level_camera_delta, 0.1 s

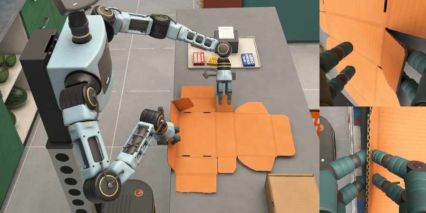R -17 1150 1035, 28 88 38, 96 -28 -6, 0, tips 18 -9 128, 19 4 127, -19 5 127, -19 -8 128. L 214 1139 1230, -3 74 -67, 4 67 74, 50, tips 19 34 131, 19 -33 131, -19 -33 131, -19 33 131. Base. Camera 2070, -4 68 73, 100 5 0

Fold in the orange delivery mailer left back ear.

R501503504494499500500t500518489i500473480m500471479r500532476 L498491455500500500499t499499501i500499500m500500500r500499500 B500500500
